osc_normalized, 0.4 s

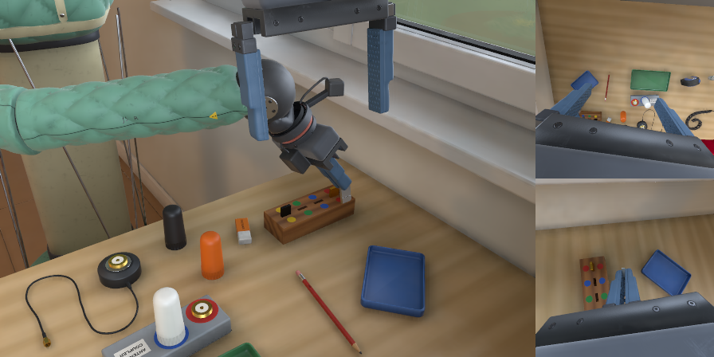R 794 396 116, 10 60 -79, 96 17 24, 4. L 1021 220 362, 18 2 -98, 0 -100 -2, 110. Camera 1377 13 546, -78 34 -53, 40 92 0

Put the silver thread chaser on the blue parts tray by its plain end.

[0.477, 0.072, -0.103, 0.080, -0.436, 0.002, 1.00, 0.002, 0.001, -0.002, 0.000, 0.000, 0.000, -1.00]
